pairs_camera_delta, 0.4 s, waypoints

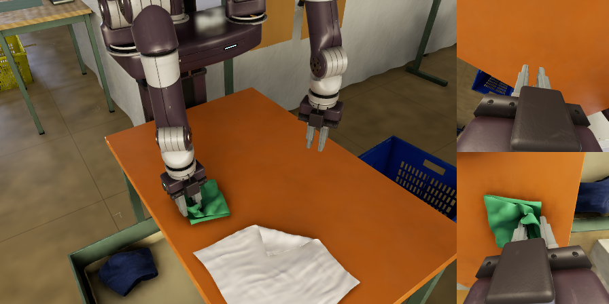R -96 136 897, 8 76 64, -82 42 -39, 30. L 226 -22 922, 3 79 62, -89 -26 37, 20. Base. Camera 1481, -3 -79 -62

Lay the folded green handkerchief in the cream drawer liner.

R: position x=-19 y=-22 z=-25 rotation rx=-0.7 ry=-0.5 rz=+0.7 | L: position x=+0 y=+0 z=+1 rotation rx=-0.2 ry=+0.0 rz=-0.1 | base forward=+0 left=+0 turn_left=+0.0
